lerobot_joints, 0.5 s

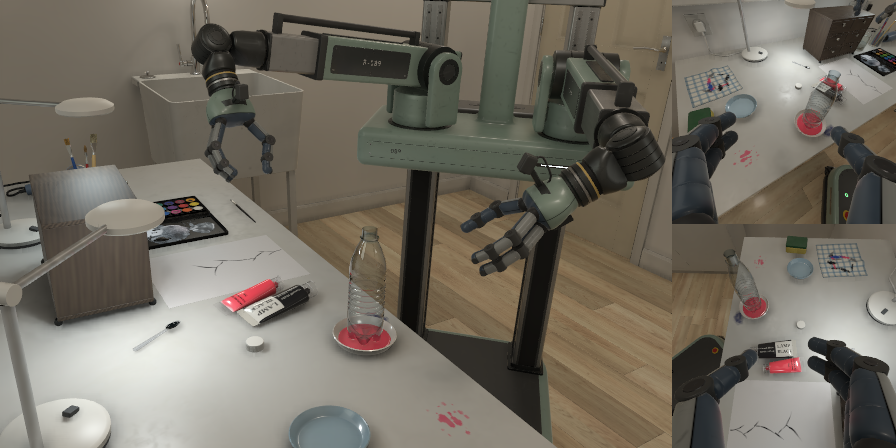R joints 45 98 85 37 -97 0, 504 -418 272, 41 43 -81, 75 -66 3, 55, tips 0 -38 145, 12 34 146, -12 34 146. L joints 2 88 123 54 -80 6, 637 -3 244, 18 -79 -58, -97 -24 2, 104, tips 0 61 145, 12 -60 147, -12 -60 147. Torso joints 632. Camera 1498 0 623, -89 -23 -39, -26 97 2
{"right_j1.pos": 44.9, "right_j2.pos": 97.7, "right_j3.pos": 85.1, "right_j4.pos": 36.7, "right_j5.pos": -97.1, "right_j6.pos": 0.4, "right_grip.pos": 44, "right_thumb_x.pos": 0.0, "right_thumb_y.pos": -38.2, "right_thumb_z.pos": 145.3, "right_index_x.pos": 11.5, "right_index_y.pos": 34.1, "right_index_z.pos": 146.2, "right_middle_x.pos": -11.5, "right_middle_y.pos": 34.1, "right_middle_z.pos": 146.2, "left_j1.pos": 2.2, "left_j2.pos": 88.3, "left_j3.pos": 122.8, "left_j4.pos": 54.3, "left_j5.pos": -80.2, "left_j6.pos": 6.1, "left_grip.pos": 82, "left_thumb_x.pos": 0.0, "left_thumb_y.pos": 61.0, "left_thumb_z.pos": 145.3, "left_index_x.pos": 11.5, "left_index_y.pos": -59.9, "left_index_z.pos": 146.5, "left_middle_x.pos": -11.5, "left_middle_y.pos": -59.9, "left_middle_z.pos": 146.5, "t1.pos": 632.1}

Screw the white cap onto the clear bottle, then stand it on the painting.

{"right_j1.pos": 37.5, "right_j2.pos": 94.7, "right_j3.pos": 118.5, "right_j4.pos": 27.9, "right_j5.pos": -96.7, "right_j6.pos": -17.6, "right_grip.pos": 47, "right_thumb_x.pos": 0.0, "right_thumb_y.pos": -38.8, "right_thumb_z.pos": 145.2, "right_index_x.pos": 11.5, "right_index_y.pos": 37.8, "right_index_z.pos": 146.1, "right_middle_x.pos": -11.5, "right_middle_y.pos": 37.8, "right_middle_z.pos": 146.1, "left_j1.pos": 0.1, "left_j2.pos": 83.0, "left_j3.pos": 107.2, "left_j4.pos": 56.7, "left_j5.pos": -74.9, "left_j6.pos": 2.7, "left_grip.pos": 83, "left_thumb_x.pos": 0.0, "left_thumb_y.pos": 61.4, "left_thumb_z.pos": 145.1, "left_index_x.pos": 11.5, "left_index_y.pos": -60.3, "left_index_z.pos": 146.4, "left_middle_x.pos": -11.5, "left_middle_y.pos": -60.3, "left_middle_z.pos": 146.4, "t1.pos": 632.1}
